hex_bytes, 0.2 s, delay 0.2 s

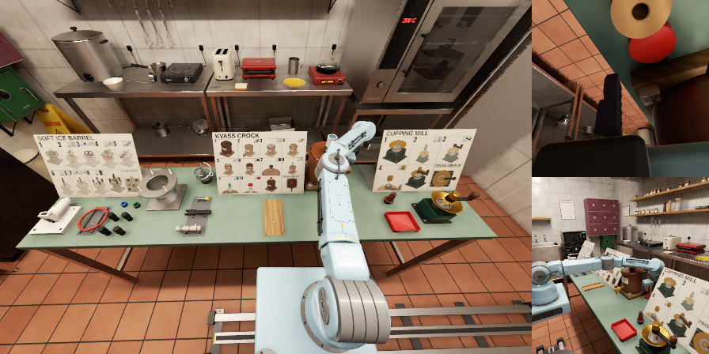R 413 664 702, -17 98 3, -16 0 -99, 69. Base. Head 0 49. Camera 722, 0 75 66, 100 0 0

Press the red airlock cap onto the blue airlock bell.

81F8328BF800800800364800800800800800
